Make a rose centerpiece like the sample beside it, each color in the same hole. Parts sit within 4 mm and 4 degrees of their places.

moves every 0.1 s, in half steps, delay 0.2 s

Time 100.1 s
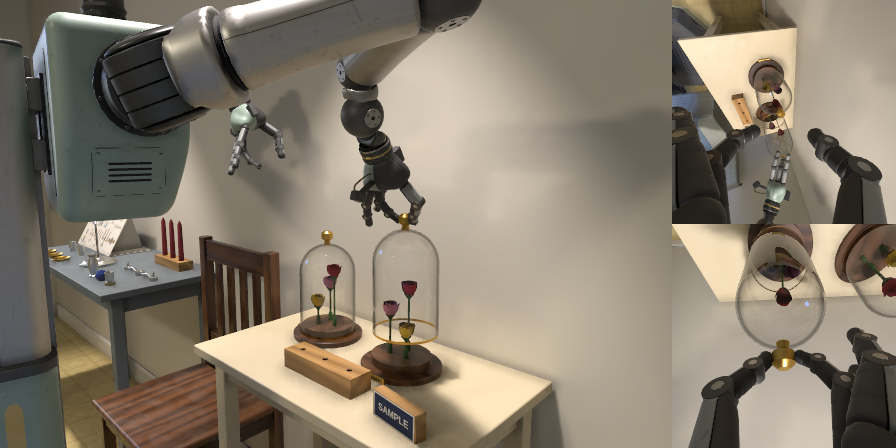C510 R534539496537584540427499568021t500479645i523577645m500518646r477585643e531457401 L456509568549586487573468560054t500537645i523399631m500465646r477397629e349464581

R497518497
R499508498
hold
R499498496
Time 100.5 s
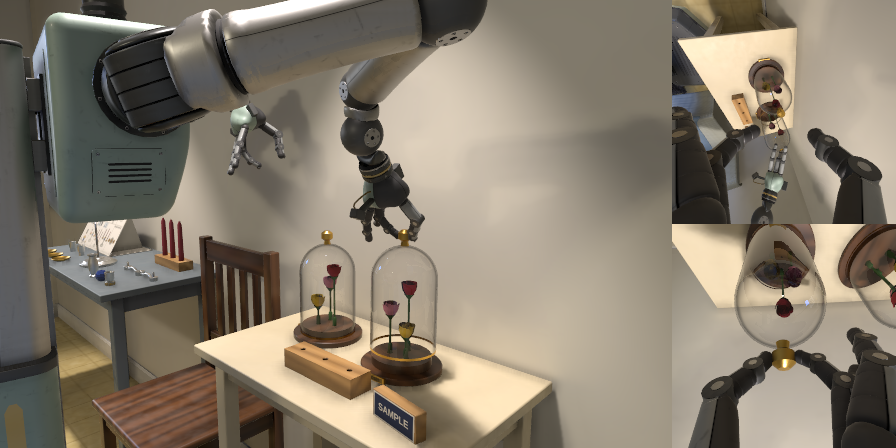C510 R534546496537584540427500569021t500479645i523577645m500518646r477585643e532461403 L456509568549586487573468560054t500537645i523399631m500465646r477397629e349464581

hold
hold
hold
R494498499
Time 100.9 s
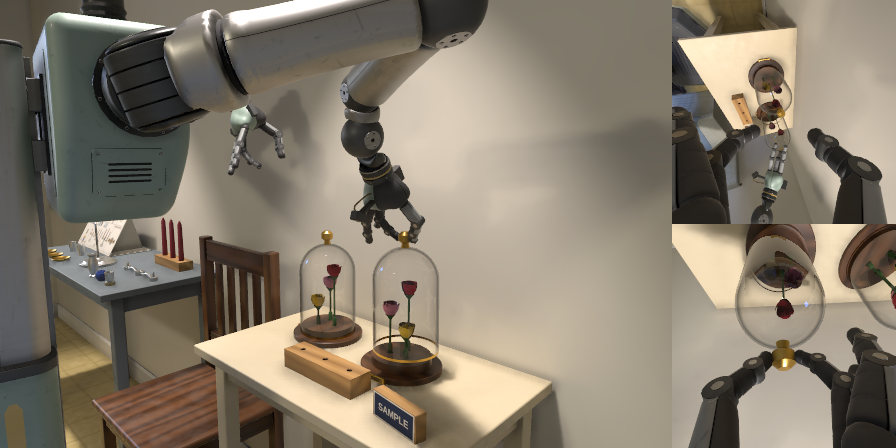C510 R534547496537584540427500569021t500479645i523577645m500518646r477585643e532461403 L456509568549586487573468560054t500537645i523399631m500465646r477397629e349464581

R490502498
R490504498
R490502498
R490498498
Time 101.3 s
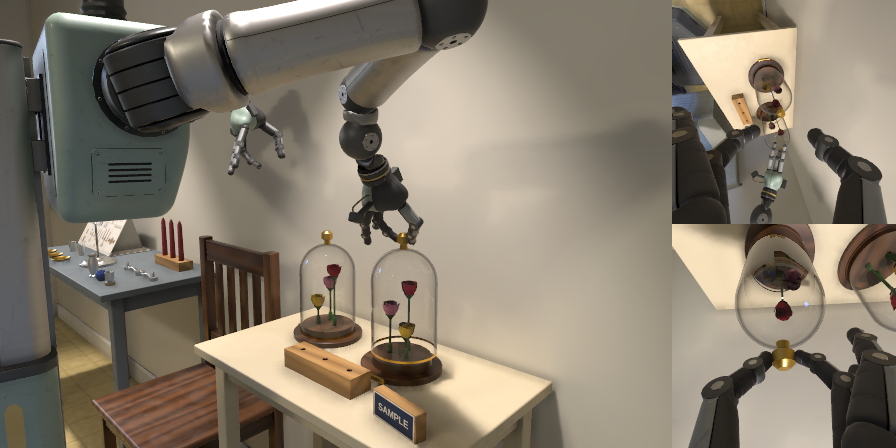C510 R533548496537584540427499569021t500479645i523577645m500518646r477585643e532462403 L456509568549586487573468560054t500537645i523399631m500465646r477397629e350464581

R492496498
hold
R497494497
hold
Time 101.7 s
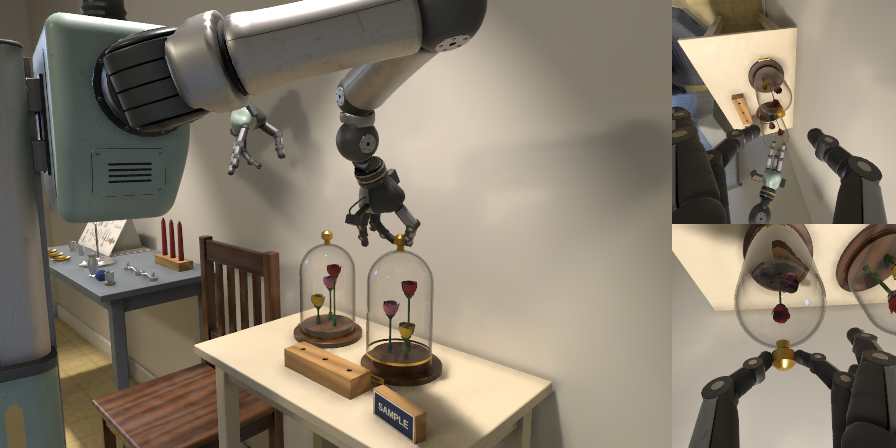C510 R532548497537584540427500569021t500479645i523577645m500518646r477585643e532462404 L456509568549586487573468560054t500537645i523399631m500465646r477397629e350464581

hold
hold
hold
hold
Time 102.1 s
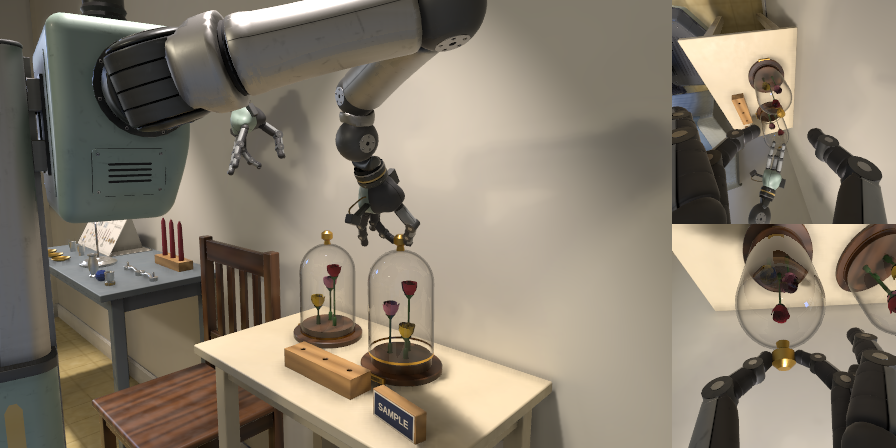C510 R532548497537584540427500569021t500479645i523577645m500518646r477585643e532462405 L456509568549586487573468560054t500537645i523399631m500465646r477397629e350464581

hold
hold
R500496498
R502496499
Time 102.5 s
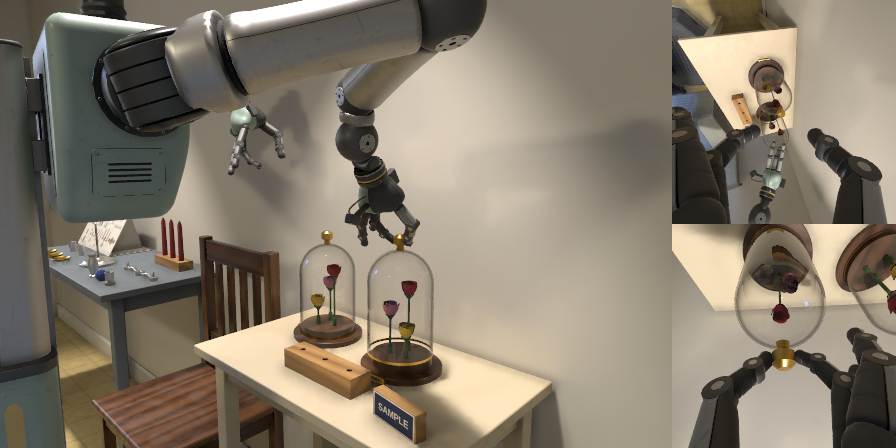C510 R532548497537584540427500569021t500479645i523577645m500518646r477585643e532462405 L456509568549586487573468560054t500537645i523399631m500465646r477397629e350464581

hold
R500496498
R500496500
R500498500
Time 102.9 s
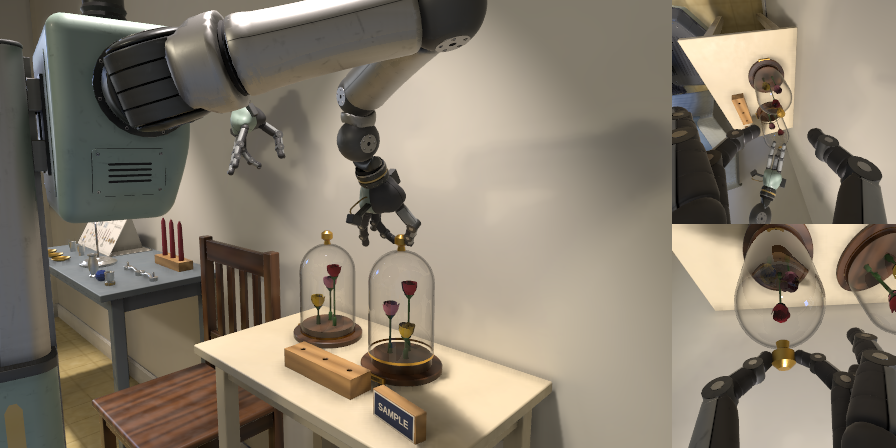C510 R532548497537584540427500569021t500479645i523577645m500518646r477585643e532462404 L456509568549586487573468560054t500537645i523399631m500465646r477397629e350464581

R500502498
R499504496
R497506495
R497506497
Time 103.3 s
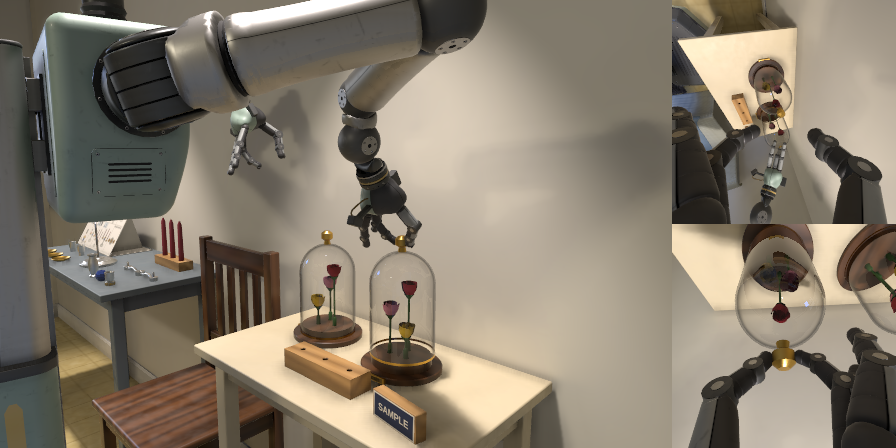C510 R533549497537584540427500569021t500479645i523577645m500518646r477585643e532463405 L456509568549586487573468560054t500537645i523399631m500465646r477397629e350464581

R499506498
R499504498
R499504498
R497504497
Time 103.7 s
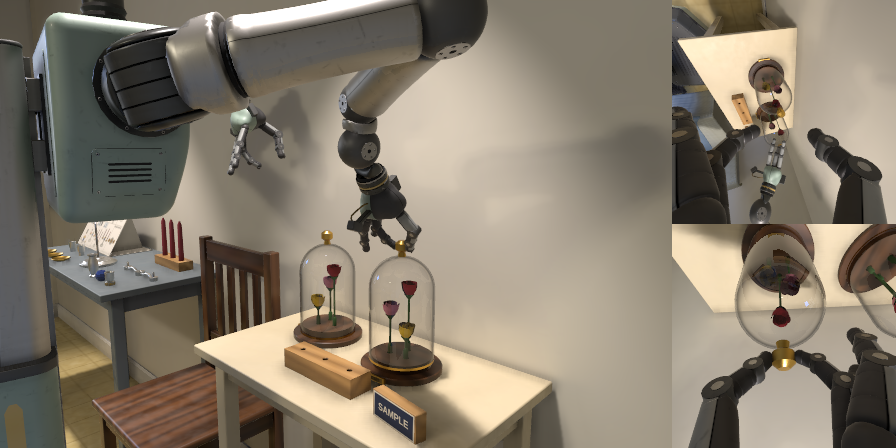C510 R533552497537584540427500569021t500479645i523577645m500518646r477585643e533464405 L456509568549586487573468560054t500537645i523399631m500465646r477397629e350464581

R497504495
R497502495
hold
R499496498
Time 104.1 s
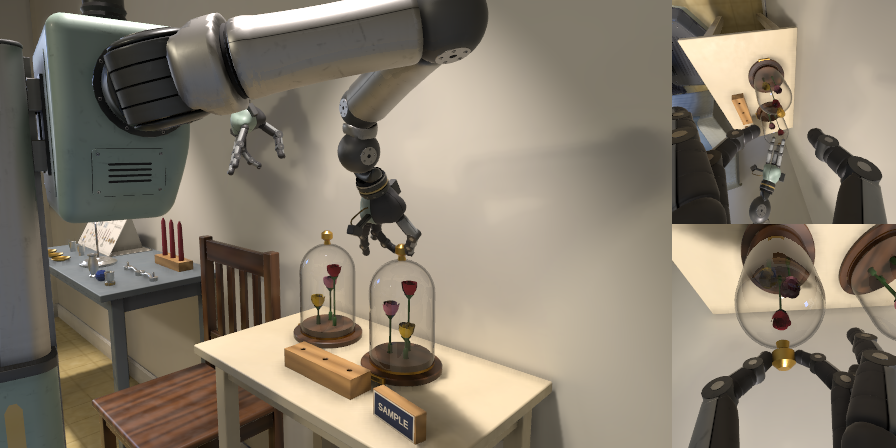C510 R533554497537584540427500569021t500479645i523577645m500518646r477585643e533465405 L456509568549586487573468560054t500537645i523399631m500465646r477397629e350464581

hold
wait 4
R498496500
hold
hold
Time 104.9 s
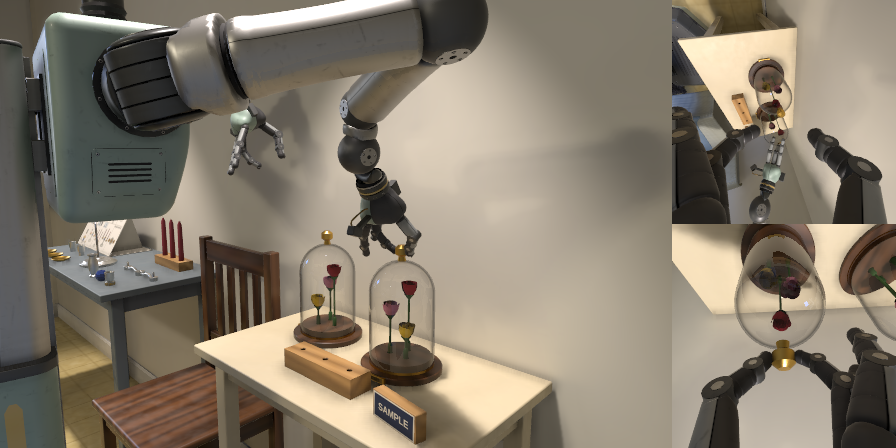C510 R533554497537584540427500569021t500479645i523577645m500518646r477585643e533466405 L456509568549586487573468560054t500537645i523399631m500465646r477397629e350464581

hold
R499502498t500511496m500484494r500502499
Rt500500501m500499500r500501500
Rt500499500m500501500
hold
Rt500500499m500501500r500499500
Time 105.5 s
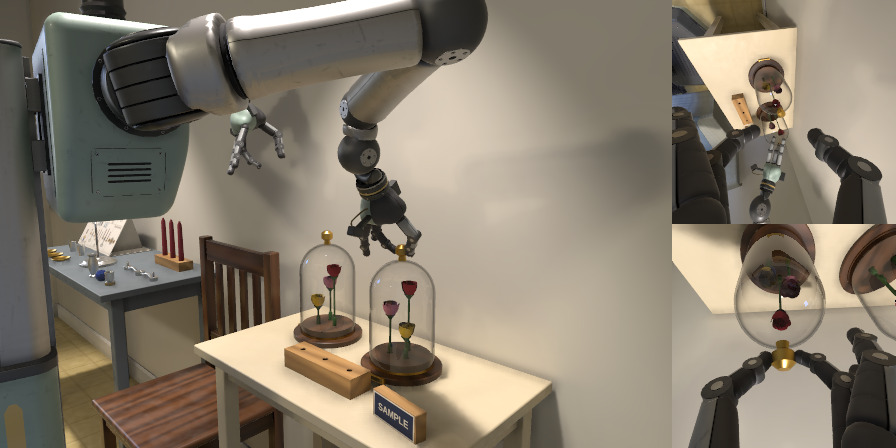C510 R533554497538583540427500569023t500478645i523577645m500519646r477585642e533466406 L456509568549586487573468560054t500537645i523399631m500465646r477397629e350464581

Rt500500499i500502499m500502500r500501500
Rt500496499i500505498m500505500r500502499
Rt500492499i500515492m500509500r500510494
Rt500487499i500517491m500512500r500510493
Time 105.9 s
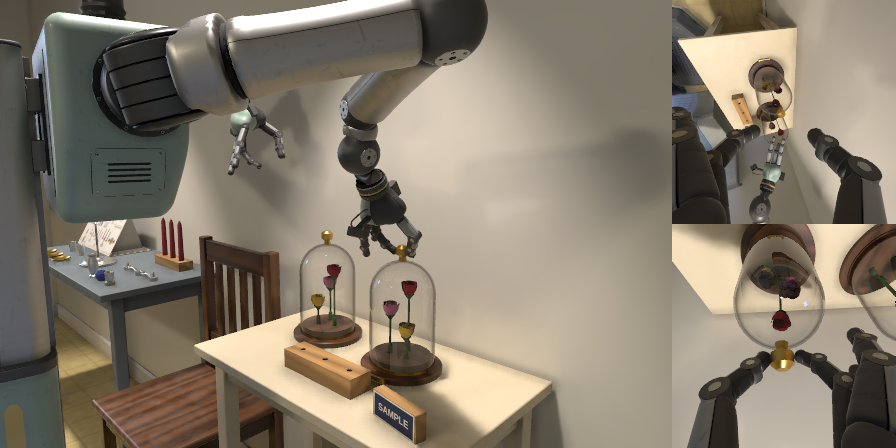C510 R533554497538584540427500569027t500476645i523577645m500520646r477584643e533466406 L456509568549586487573468560054t500537645i523399631m500465646r477397629e350464581

R497496497t500484499i500516490m500513500r500507495
R496478493t500487500i500512491m500513500r500510492
R493456488t500489501i500508493m500512501
R487432485m500510500r500507494e490454483
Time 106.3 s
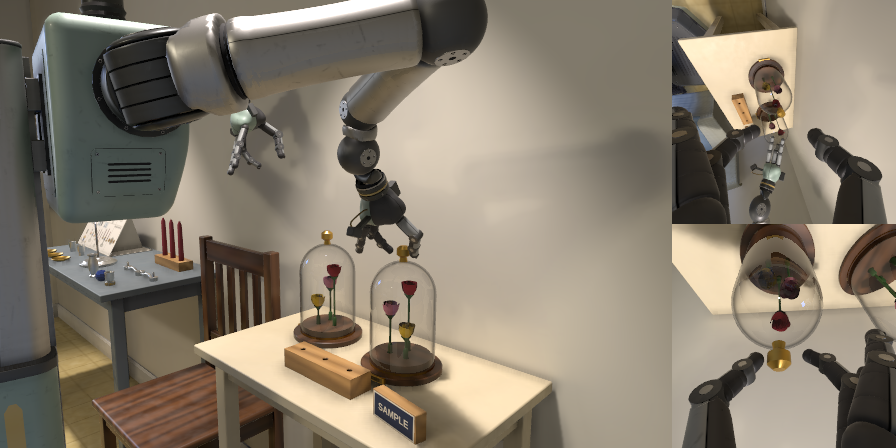C510 R532554498537584540427500569048t500465644i523594636m500531646r477593637e533466406 L456509568549586487573468560054t500537645i523399631m500465646r477397629e350464581

R486420482i500503497m500506500
R487426485r500504497
R492448490i500501499
R497472495
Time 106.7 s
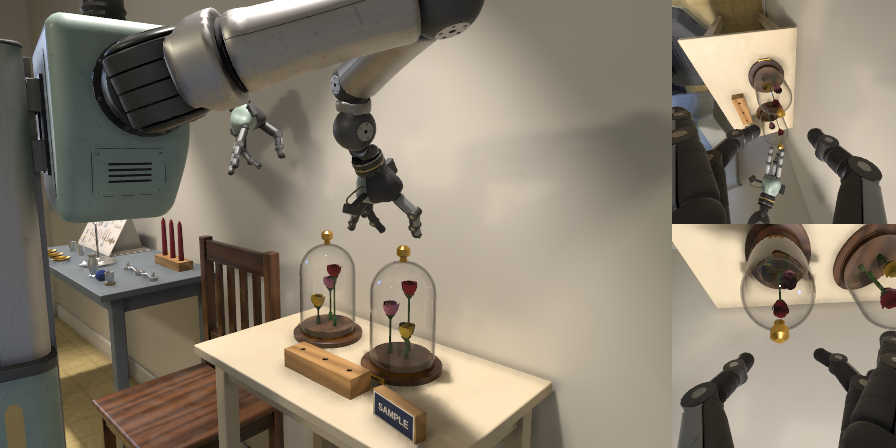C510 R530541495538583541427499568070t500455645i523601630m500543647r477600632e531457402 L456509568549586487573468560054t500537645i523399631m500465646r477397629e350464581

R499492496
hold
hold
R506498475500494500500t500498500m500502500
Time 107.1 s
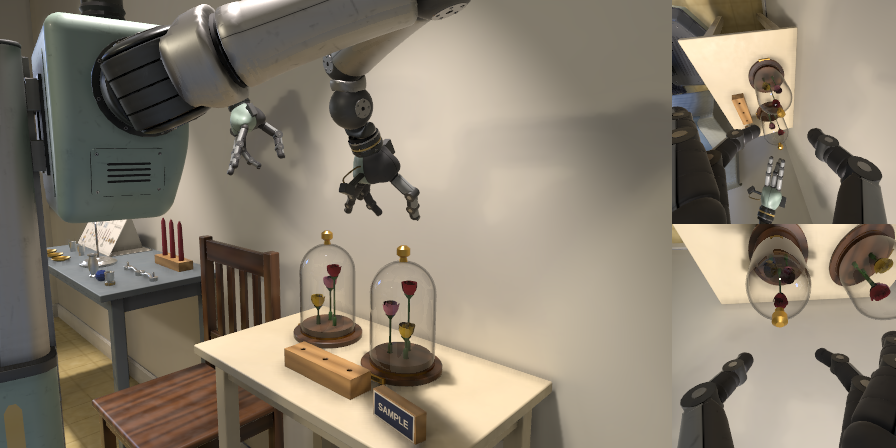C510 R529534494537584540427500569072t500455645i523602629m500544647r477602629e530454400 L456509568549586487573468560054t500537645i523399631m500465646r477397629e350464581

R516498450500488500500t500494500m500505500
R528498420500480500500t500491500m500509500
R535498399500474500500t500491500m500509500e473546349
R538500388500472502500e454554341
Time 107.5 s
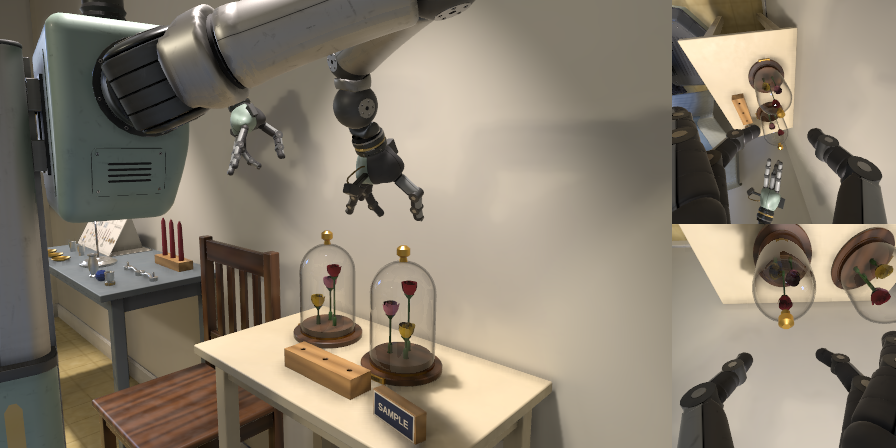C510 R530534491536584541425500566073t500454645i523602629m500545647r477603629e530456392 L456509568549586487573468560054t500537645i523399631m500465646r477397629e350464581

R536498385500472502500
R534500393500472500500
R531500407498474500500
R526498428498480500500
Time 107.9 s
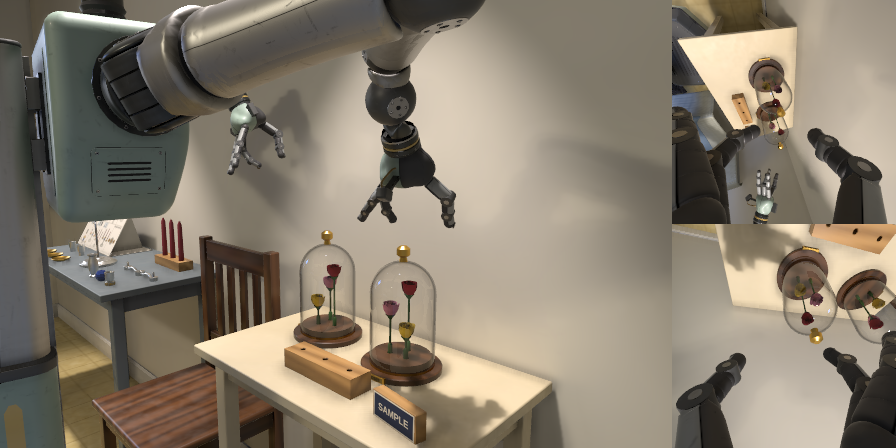C510 R538534466526584548413499548091t500445645i523602629m500554647r477603629e520468358 L456509567549586487573468560054t500537645i523399631m500465646r477397629e350464581

R518498451500488500500
R508500477500494500500
hold
R498498500
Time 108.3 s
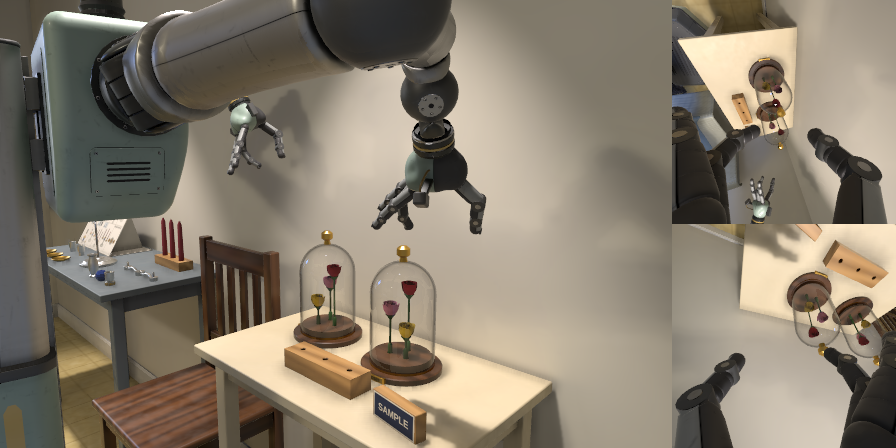C510 R544534450519584552406499535092t500445645i523602629m500554647r477603629e509477343 L456509567549586487573468560054t500537645i523399631m500465646r477397629e350464581

hold
hold
hold
hold
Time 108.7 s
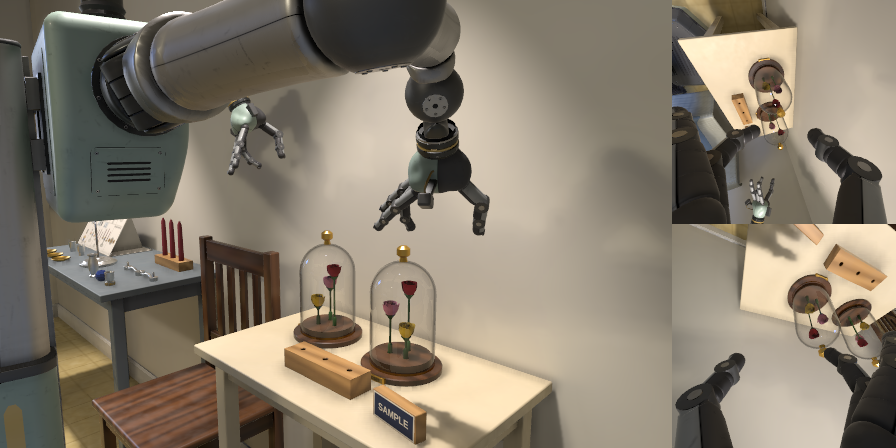C510 R544534449518584552406499534092t500445645i523602629m500554647r477603629e508478342 L456509568549586487573468560054t500537645i523399631m500465646r477397629e350464581

hold
hold
hold
hold
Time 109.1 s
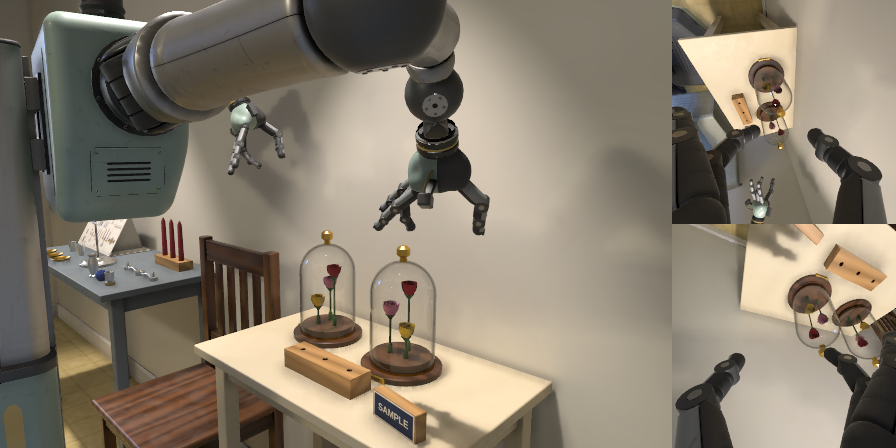C510 R544534449518584552406499534092t500445645i523602629m500554647r477603629e508478342 L456509567549586487573468560054t500537645i523399631m500465646r477397629e350464581

hold
hold
hold
hold
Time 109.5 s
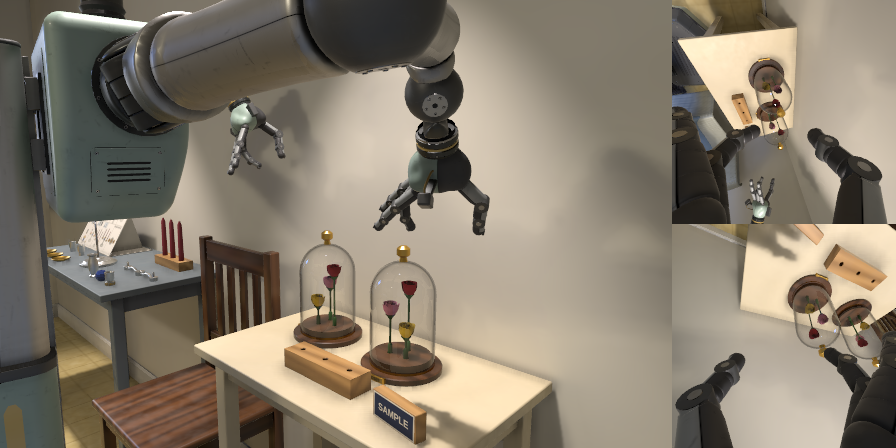C510 R544534449518584552406499534092t500445645i523602629m500554647r477603629e508478342 L456509568549586487573468560054t500537645i523399631m500465646r477397629e350464581

done
